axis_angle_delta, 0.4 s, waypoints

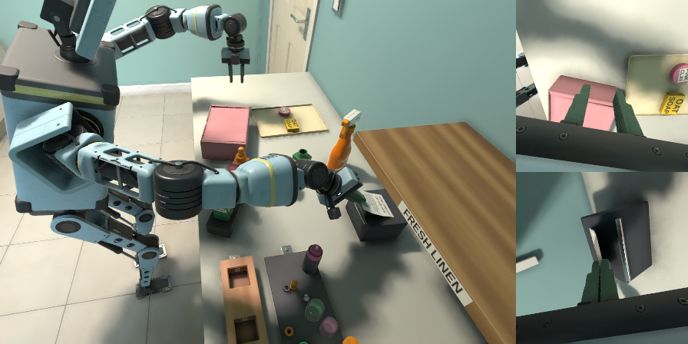R 734 -549 135, 80 -19 -57, -55 14 -82, 0. L 601 145 170, -1 -9 -100, 92 -40 2, 34. Base. Camera 260 -888 735, 29 64 -72, 93 -37 4

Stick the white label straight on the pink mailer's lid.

right position: -2.0 2.5 8.4; gripper: 0.0
left position: -0.1 0.0 0.0
base: 0.0 0.0 0.0
